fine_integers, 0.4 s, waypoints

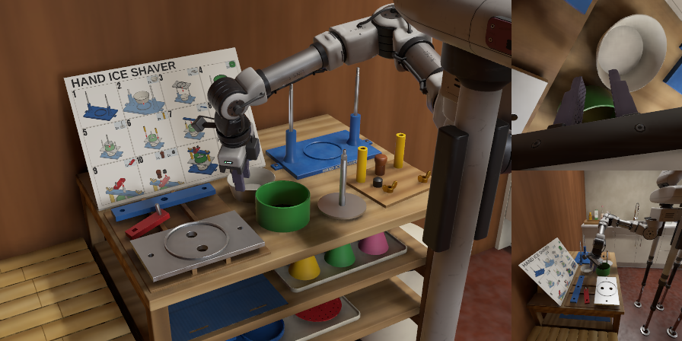R 677 226 73, 23 -20 -95, 72 -62 30, 30. Camera -430 697 740, 80 -36 -47, -43 -90 -2
67745,22559,7340,25947,11950,1822,2998

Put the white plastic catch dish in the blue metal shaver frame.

68858,21664,3345,25944,11972,1830,2997
